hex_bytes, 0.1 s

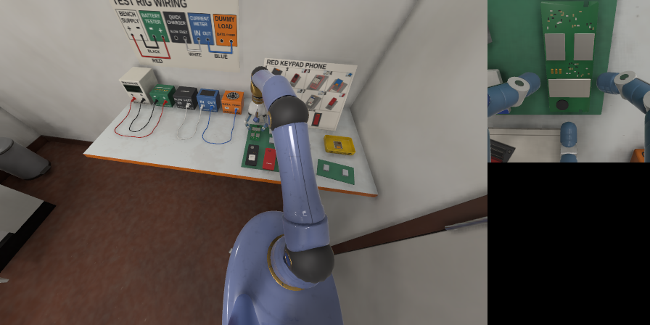R 67 581 634, 1 100 1, -77 0 64, 60, tips 0 -39 147, 33 19 147, -33 19 147. Base. Camera 618, 0 82 57, 100 0 0

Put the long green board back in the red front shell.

7F97FC82E80080080092C800800800800800800800800800800800800
